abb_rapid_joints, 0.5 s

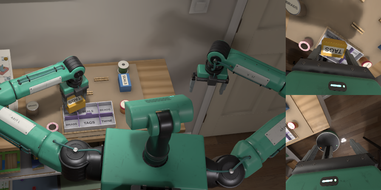R joints 118 52 -93 120 -66 98 -110, 452 -216 304, 0 0 -100, 0 -100 0, 110. L joints 90 65 -92 120 89 -89 91, 490 313 116, 0 1 -100, 59 -81 -1, 79. Torso joints 634. Base. Camera -623 136 1570, 63 -6 -78, 3 -99 10
T_ROB_R: MoveAbsJ [117.7,52.0,-92.8,120.2,-65.6,97.8,-110.5], vmax, fine, tool0;
T_ROB_R: g_MoveTo 110.0;
T_ROB_L: MoveAbsJ [90.3,64.7,-91.7,119.9,89.1,-89.1,91.2], vmax, fine, tool0;
T_ROB_L: g_MoveTo 79.0;
Set_torso [634.4];
Set_base [0.0,0.0,0.0];

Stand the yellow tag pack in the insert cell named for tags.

T_ROB_R: MoveAbsJ [117.6,52.0,-92.8,120.2,-65.7,97.7,-110.5], vmax, fine, tool0;
T_ROB_L: MoveAbsJ [90.1,59.8,-92.1,127.5,89.0,-88.9,83.4], vmax, fine, tool0;
T_ROB_L: g_MoveTo 77.0;
Set_base [0.0,-0.1,0.0];
